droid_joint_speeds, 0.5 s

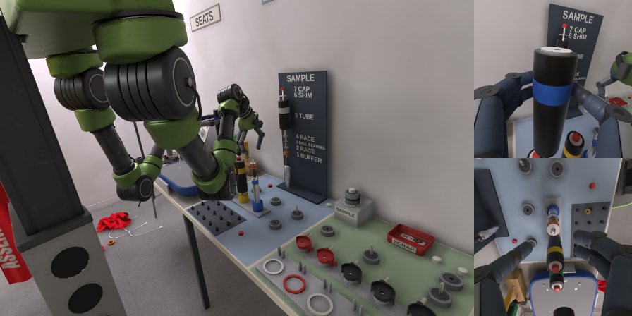R joints -33 31 104 -25 -101 -152, 568 43 294, 0 0 -100, -99 12 0, 53, tips 0 -36 141, 12 34 142, -12 35 142. L joints 29 7 118 95 -97 35, 581 238 400, 87 -50 0, -50 -87 0, 42, tips 0 28 144, 12 -30 146, -12 -30 146. Torso joints 643. Base. Camera -128 -654 624, 62 71 -34, 72 -69 -12

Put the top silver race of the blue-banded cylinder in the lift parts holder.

[0.00, 0.00, 0.00, 0.00, 0.00, 0.00, 0.00, 0.000, -0.039, -0.004, 0.000, 0.042, -0.002, 0.000, 0.042, -0.003, 0.00, 0.00, 0.00, 0.00, 0.00, 0.00, 0.79, 0.000, 0.000, 0.000, 0.000, 0.000, 0.000, 0.000, 0.000, 0.000, 0.000, 0.000, 0.000, 0.000]
